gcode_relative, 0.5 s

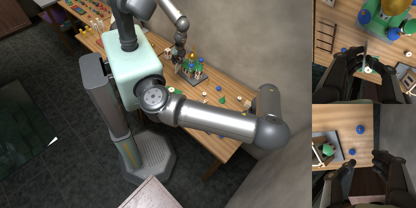R 524 -321 972, 0 0 -100, 36 -93 0, 39, tips 0 -29 145, 23 27 147, 0 28 147, -23 28 146. L 409 263 1007, 7 15 -99, 60 -79 -8, 0, tips 0 10 143, 23 -7 146, 0 -7 146, -23 -7 146. Base. Camera -33 -574 1865, 16 54 -82, 93 -36 -5

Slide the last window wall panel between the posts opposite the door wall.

T1 G91 G1 X0.0 Y0.0 Z0.0 A0.0 B0.0 C0.0 S39.4
T2 G91 G1 X31.0 Y-115.2 Z11.4 A0.2 B0.3 C-39.8 S0.0
